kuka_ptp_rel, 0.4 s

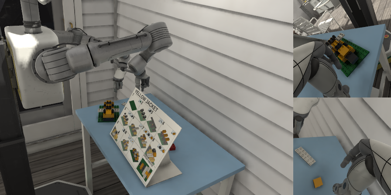R joints 101 31 -109 92 -116 33 -113, 607 57 915, -1 0 -100, 81 58 -1, 26, tips 14 21 134, 16 80 135, 7 47 80, -11 44 71. L joints 58 58 -68 91 116 -79 -96, 559 275 837, 0 0 -100, 67 74 0, 26, tips 15 -20 123, 17 -78 123, 6 -47 80, -11 -43 71. Torso joints 740. Base. Camera -99 -1097 1572, 49 74 -46, 85 -52 6

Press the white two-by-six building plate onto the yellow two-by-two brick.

R: PTP_REL {A1 -0.54, A2 9.38, A3 -1.23, A4 4.96, A5 -3.33, A6 4.43, A7 8.20}
R: GRIP(26.1)
L: PTP_REL {A1 4.15, A2 -13.30, A3 -2.16, A4 -12.12, A5 -3.62, A6 -8.23, A7 -10.44}
L: GRIP(26.8)
L: SET_thumb({thumb_x 0.2, thumb_y -2.2, thumb_z 0.2})
L: SET_index({index_x 0.2, index_y -0.2, index_z 1.0})
L: SET_ring({ring_x 0.0, ring_y -1.0, ring_z 0.8})
